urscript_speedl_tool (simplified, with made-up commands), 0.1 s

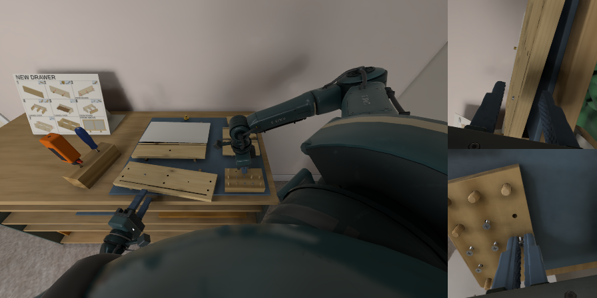R 81 492 365, 16 99 0, -1 0 100, 6. L -274 502 251, 17 8 98, 0 100 -8, 41. Base. Head -40 46. Camera 547, 0 72 69, 100 0 0

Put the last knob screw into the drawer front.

right: speedl(in_tool([-0.013, 0.000, -0.087, 0.00, 0.00, 0.00]), a=5)
right: rq_move(254)
left: speedl(in_tool([0.000, 0.000, 0.000, 0.00, 0.00, 0.00]), a=5)
left: rq_move(161)
set_base([0.000, 0.000, 0.00])
set_head([0.00, 0.00])
